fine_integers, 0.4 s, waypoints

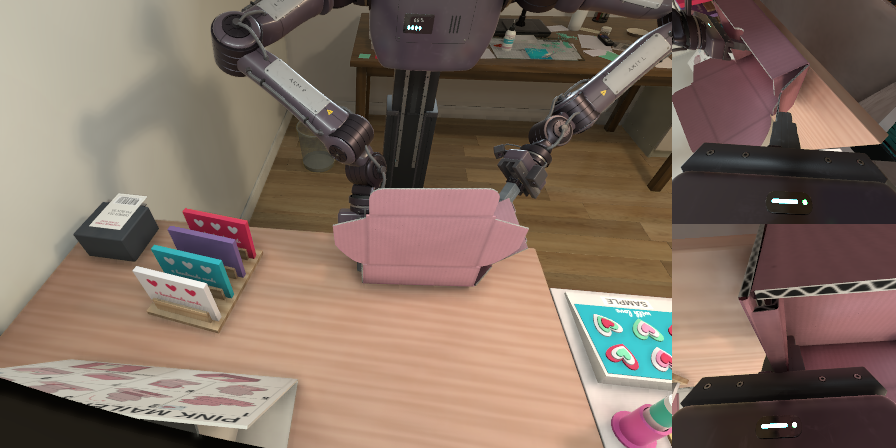R 534 -115 870, 52 5 -86, -4 100 3, 9. L 419 164 953, 70 -53 -49, -5 64 -76, 0. Base. Camera 1036 -110 1498, -70 -9 -71, -11 99 -2
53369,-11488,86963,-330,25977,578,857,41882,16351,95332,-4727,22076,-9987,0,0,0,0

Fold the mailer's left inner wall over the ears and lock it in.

53227,-11533,85686,-945,25817,338,0,42709,12358,96436,-4564,22408,-10203,0,1,1,2
